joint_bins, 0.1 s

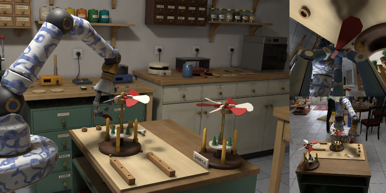R joints -16 31 10 93 -5 75 107, 437 164 123, -30 -13 -95, 19 -98 8, 4, tips 0 -15 146, 3 6 145, -7 6 144. Torso joints 539. Base. Camera 0 -1167 519, 43 87 -22, 90 -44 4

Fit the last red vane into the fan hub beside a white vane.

135 122 132 130 126 130 101 19 128 128 128 129 128 128 128 128 128 128 128 128 128
